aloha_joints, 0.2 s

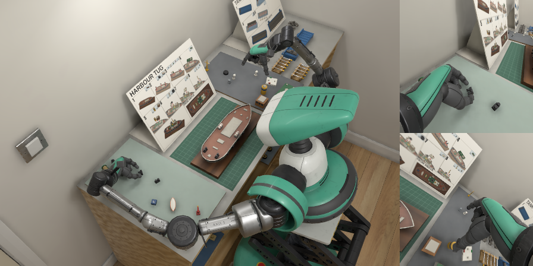R joints 66 74 1 122 81 -106 32, 468 -346 176, 1 1 -100, 100 -1 1, 72, tips 15 -12 123, 15 105 124, 6 44 74, -9 40 66, -21 39 60. L joints 100 52 -68 54 128 -86 -22, 631 292 33, -41 -51 -76, -79 61 1, 16, tips 15 -25 124, 15 -69 125, 7 -44 74, -10 -41 65, -22 -39 60. Torso joints 91. Base. Camera 26 771 1155, 35 -53 -77, -84 -55 0
[1.744, 0.911, -1.187, 0.947, 2.227, -1.499, -0.383, 0.17, 0.015, -0.025, 0.124, 0.015, -0.069, 0.125, 0.007, -0.044, 0.074, -0.010, -0.041, 0.065, -0.022, -0.039, 0.060, 1.150, 1.286, 0.014, 2.122, 1.409, -1.851, 0.557, 0.75, 0.015, -0.012, 0.123, 0.015, 0.105, 0.124, 0.006, 0.044, 0.074, -0.009, 0.040, 0.066, -0.021, 0.039, 0.060, 0.091, 0.000, 0.000, 0.000]

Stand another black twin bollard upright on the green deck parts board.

[1.716, 0.940, -1.183, 1.010, 2.231, -1.461, -0.365, 0.17, 0.015, -0.025, 0.124, 0.015, -0.069, 0.125, 0.006, -0.043, 0.074, -0.010, -0.041, 0.066, -0.021, -0.039, 0.059, 1.150, 1.286, 0.014, 2.122, 1.409, -1.851, 0.557, 0.75, 0.015, -0.012, 0.123, 0.015, 0.106, 0.124, 0.006, 0.044, 0.075, -0.010, 0.040, 0.067, -0.021, 0.039, 0.060, 0.091, 0.000, 0.000, 0.000]
